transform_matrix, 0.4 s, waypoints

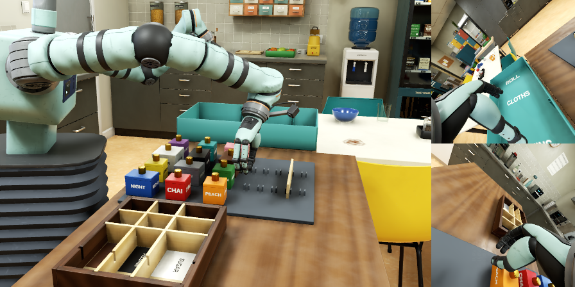R 548 -369 105, -1 -2 -100, -66 -75 3, 14, tips 13 26 105, 20 53 105, 6 53 105. L 565 243 240, 0 0 -100, -100 0 0, 81, tips 13 10 103, 18 -89 104, 3 -90 105. Base. Camera 357 -1286 438, 12 95 -28, 99 -12 1
right matrix: 0.752 -0.659 -0.013 0.548 -0.659 -0.752 -0.022 -0.369 0.004 0.025 -1.000 0.105; gripper: 0.014; thumb: 0.013 0.026 0.105; index: 0.020 0.053 0.105; middle: 0.006 0.053 0.105
left matrix: 0.000 -1.000 -0.003 0.565 -1.000 0.000 0.001 0.243 -0.001 0.003 -1.000 0.240; gripper: 0.081; thumb: 0.013 0.010 0.103; index: 0.018 -0.089 0.104; middle: 0.003 -0.090 0.105
base: 0.000 0.000 0.000

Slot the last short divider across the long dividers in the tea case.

right matrix: 0.999 0.040 0.011 0.605 0.040 -0.999 -0.016 -0.320 0.010 0.017 -1.000 0.102
